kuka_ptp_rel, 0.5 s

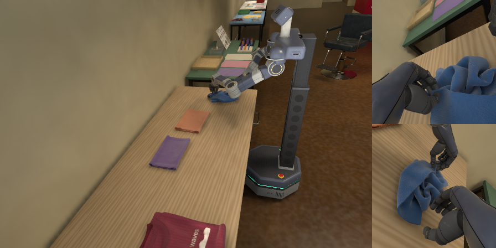R joints 57 64 -122 132 13 -83 87, 350 -138 906, 0 0 -100, 100 -1 0, 38, tips 15 20 124, 21 73 125, 4 74 125, -12 74 121, -28 76 109. L joints 13 62 -83 66 77 -44 -22, 538 -91 886, 4 -10 -99, -37 92 -11, 1, tips 16 -43 121, 21 -59 124, 4 -60 124, -12 -59 122, -27 -62 109. Torso joints 621. Base. Camera 145 1799 1801, 30 -79 -54, -95 -30 -9

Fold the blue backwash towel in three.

L: PTP_REL {A1 0.45, A2 -0.11, A3 -0.08, A4 0.43, A5 -0.11, A6 -0.10, A7 -0.01}
L: GRIP(0.0)
L: SET_thumb({thumb_x -0.1, thumb_y -2.3, thumb_z -0.4})
L: SET_index({index_x 0.4, index_y 2.5, index_z -0.2})
L: SET_middle({middle_x -0.1, middle_y 2.5, middle_z 0.0})
L: SET_ring({ring_x 0.0, ring_y 2.1, ring_z 0.0})
L: SET_little({little_x -0.1, little_y 2.9, little_z 0.0})
